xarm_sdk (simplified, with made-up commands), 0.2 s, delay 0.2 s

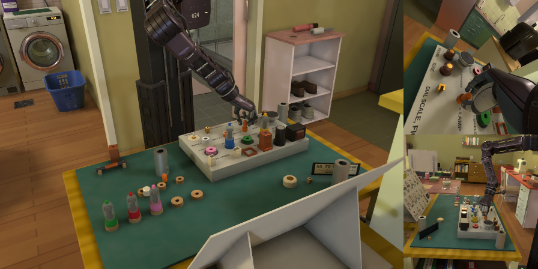R 413 -118 88, 1 0 -100, 79 61 0, 17, tips 13 25 104, 20 54 105, 5 54 105, -8 34 53, -18 34 47. Base. Camera 999 -1020 640, -58 66 -49, 76 64 -4
arm.set_servo_cartesian([412.9, -118.0, 87.9, 179.8, 0.5, 127.9])
arm.set_gripper_position(174)
arm.move_thumb(12.8, 24.6, 104.5)
arm.move_index(19.9, 53.9, 105.0)
arm.move_middle(4.8, 53.6, 104.9)
arm.move_ring(-8.1, 34.2, 53.1)
arm.move_little(-18.5, 33.6, 47.3)
base.move(0.0, 0.0, 0.0)

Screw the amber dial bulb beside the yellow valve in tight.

arm.set_servo_cartesian([413.7, -116.9, 87.9, 179.7, 0.3, 178.1])
arm.set_gripper_position(183)
arm.move_thumb(12.9, 24.8, 104.5)
arm.move_index(19.8, 54.1, 105.0)
arm.move_middle(4.7, 53.6, 105.1)
arm.move_ring(-8.1, 34.2, 55.1)
arm.move_little(-17.5, 32.6, 49.3)
base.move(0.0, 0.1, 0.0)
